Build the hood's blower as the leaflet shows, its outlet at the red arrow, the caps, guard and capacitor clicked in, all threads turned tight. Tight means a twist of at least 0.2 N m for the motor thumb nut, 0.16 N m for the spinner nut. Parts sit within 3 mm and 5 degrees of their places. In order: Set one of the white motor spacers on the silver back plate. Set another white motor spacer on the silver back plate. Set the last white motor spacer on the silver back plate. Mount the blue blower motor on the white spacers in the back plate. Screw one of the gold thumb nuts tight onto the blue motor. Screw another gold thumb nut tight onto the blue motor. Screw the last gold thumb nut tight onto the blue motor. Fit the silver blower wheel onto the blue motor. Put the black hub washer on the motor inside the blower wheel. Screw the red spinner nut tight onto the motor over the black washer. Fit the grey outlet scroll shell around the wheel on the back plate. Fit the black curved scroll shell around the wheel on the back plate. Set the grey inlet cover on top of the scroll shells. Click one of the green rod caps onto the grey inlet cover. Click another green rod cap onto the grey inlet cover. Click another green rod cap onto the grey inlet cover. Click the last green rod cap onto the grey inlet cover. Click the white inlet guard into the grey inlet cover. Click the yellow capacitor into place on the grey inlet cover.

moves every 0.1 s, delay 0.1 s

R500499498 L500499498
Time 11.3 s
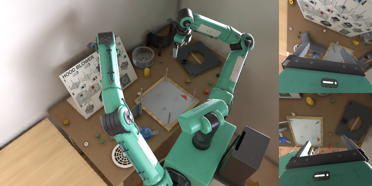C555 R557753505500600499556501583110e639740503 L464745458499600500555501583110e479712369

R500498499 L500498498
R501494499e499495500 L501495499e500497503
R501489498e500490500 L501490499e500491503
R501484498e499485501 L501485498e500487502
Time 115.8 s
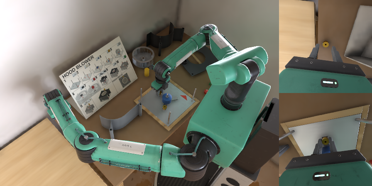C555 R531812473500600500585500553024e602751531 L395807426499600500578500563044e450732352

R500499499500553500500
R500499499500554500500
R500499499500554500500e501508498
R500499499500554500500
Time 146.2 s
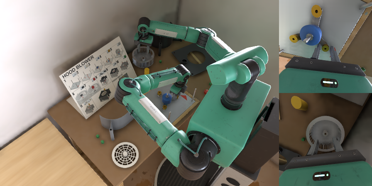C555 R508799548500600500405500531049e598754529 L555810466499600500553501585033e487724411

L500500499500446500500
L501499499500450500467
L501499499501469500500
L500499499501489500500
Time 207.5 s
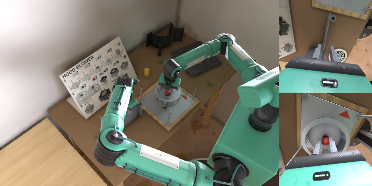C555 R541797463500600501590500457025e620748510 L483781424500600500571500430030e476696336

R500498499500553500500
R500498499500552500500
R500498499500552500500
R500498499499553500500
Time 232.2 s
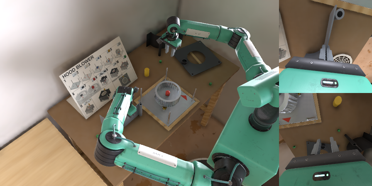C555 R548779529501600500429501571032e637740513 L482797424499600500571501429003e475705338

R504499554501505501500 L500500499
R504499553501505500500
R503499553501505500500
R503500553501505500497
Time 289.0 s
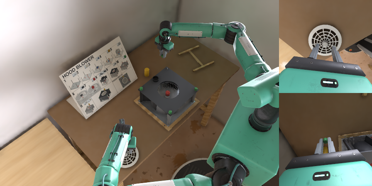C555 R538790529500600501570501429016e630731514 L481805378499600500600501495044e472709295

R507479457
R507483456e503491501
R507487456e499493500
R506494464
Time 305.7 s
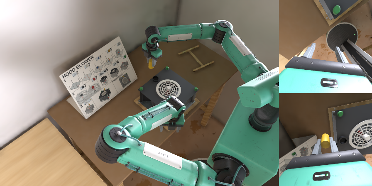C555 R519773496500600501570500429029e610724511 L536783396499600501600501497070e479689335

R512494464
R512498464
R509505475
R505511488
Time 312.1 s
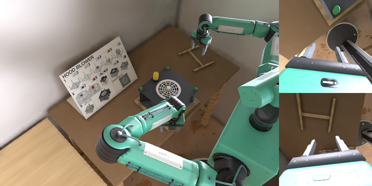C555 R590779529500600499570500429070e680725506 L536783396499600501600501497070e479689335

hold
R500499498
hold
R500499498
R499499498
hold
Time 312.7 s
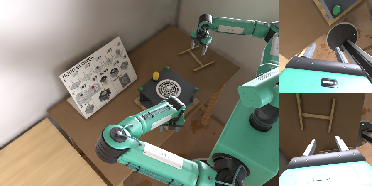C555 R590780528500600500570500429070e680725506 L536783396499600501600501497070e479689335

R500498498
hold
hold
hold
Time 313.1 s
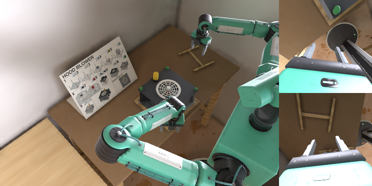C555 R590779528500600500570500429070e680725506 L536783396499600501600501497070e479689335

hold
hold
hold
hold
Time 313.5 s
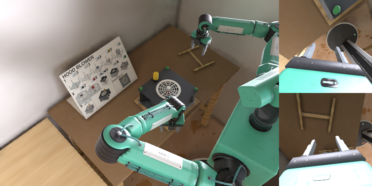C555 R590779528500600500570500429070e680725506 L536783396499600501600501497070e479689335

done
